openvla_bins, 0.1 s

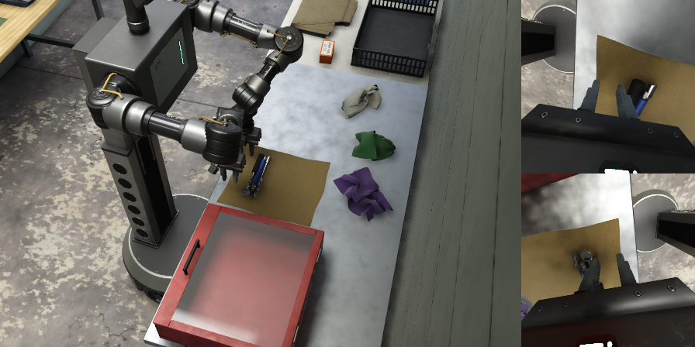R -107 17 1893, 2 64 77, -95 -22 21, 30. L -53 -82 2030, 3 64 77, 95 22 -22, 31. Base. Camera 1545, -3 -64 -77

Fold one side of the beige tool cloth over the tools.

128 132 136 128 128 128 70 128 128 128 128 128 128 71 128 128 128
